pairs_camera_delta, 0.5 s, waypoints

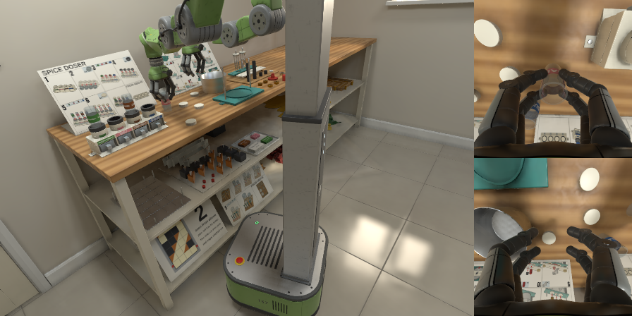R -213 -438 1378, 10 84 53, -67 45 -59, 44, tips 18 -30 147, 18 30 147, -18 31 147, -18 -30 147. L -334 -279 1256, 9 84 53, -66 45 -60, 16, tips 19 16 146, 18 -16 146, -18 -16 146, -18 17 146. Base. Camera 1333, -9 -84 -53

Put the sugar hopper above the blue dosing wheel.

R: position x=-56 y=+12 z=-25 rotation rx=+0.0 ry=+0.1 rz=-0.1 thumb thumb_x=+0 thumb_y=+0 thumb_z=+0 index index_x=+0 index_y=+0 index_z=+0 middle middle_x=+0 middle_y=+0 middle_z=+0 ring ring_x=+0 ring_y=+0 ring_z=+0 | L: position x=-38 y=-69 z=-109 rotation rx=+1.5 ry=-1.3 rz=+1.8 grip=-15 thumb thumb_x=-1 thumb_y=-16 thumb_z=-7 index index_x=+0 index_y=+22 index_z=-10 middle middle_x=+0 middle_y=+22 middle_z=-9 ring ring_x=+0 ring_y=-21 ring_z=-9 | base forward=+0 left=+0 turn_left=+0.0
